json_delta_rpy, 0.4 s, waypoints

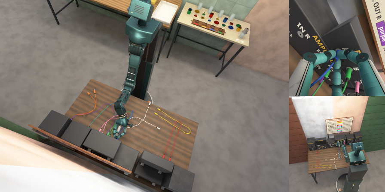R 660 125 193, 92 8 -38, 26 -85 46, 7, tips 0 -11 151, 8 5 149, -13 7 152. Base. Camera 870 304 1374, -47 -10 -88, -39 91 11

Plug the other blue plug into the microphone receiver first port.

{"arm": {"position": {"x": -1.4, "y": -1.0, "z": -2.7}, "rotation": {"roll": 0.0, "pitch": 0.2, "yaw": -0.1}, "grip": 0.06, "thumb": {"thumb_x": 0.0, "thumb_y": -1.3, "thumb_z": 0.2}, "index": {"index_x": 1.2, "index_y": 0.1, "index_z": 0.3}, "middle": {"middle_x": -1.0, "middle_y": 0.0, "middle_z": 0.1}}, "base": {"forward": 0.5, "left": 0.0, "turn_left": 0.0}}
